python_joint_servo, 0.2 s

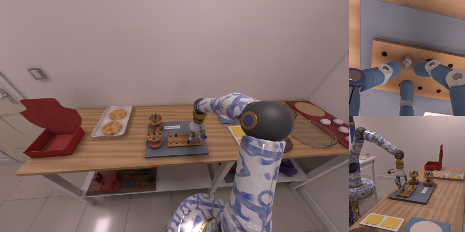R joints 8 28 28 101 -16 54 -58, 510 106 86, 1 0 -100, 10 99 1, 19, tips 0 -18 146, 15 9 147, -15 8 147. Torso joints 514. Base. Camera 23 163 686, 74 11 -66, 15 -99 0
arm.servo_j([0.146, 0.489, 0.486, 1.767, -0.275, 0.938, -1.014])
arm.gripper.move(0.019)
arm.move_thumb(0.000, -0.018, 0.146)
arm.move_index(0.015, 0.009, 0.147)
arm.move_middle(-0.015, 0.008, 0.147)
torso.move(0.514)
base.move(0.000, 0.000, 0.000)

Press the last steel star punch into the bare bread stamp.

arm.servo_j([0.134, 0.515, 0.474, 1.778, -0.293, 0.904, -0.999])
arm.move_thumb(0.000, -0.017, 0.147)
